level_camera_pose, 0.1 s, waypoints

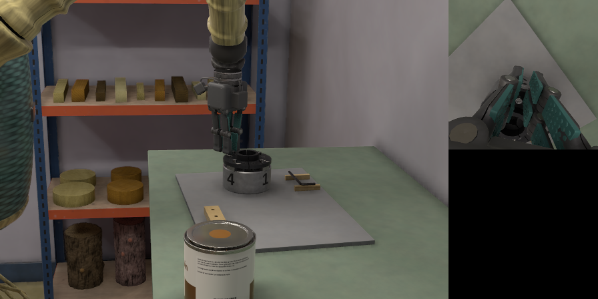R 13 421 1457, 0 100 0, 70 0 71, 13. Base. Camera 517, 0 29 96, 100 -2 0
R503605614500600500570500571013 B500500500

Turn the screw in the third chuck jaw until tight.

R501605610500600500495500600013 B501500500
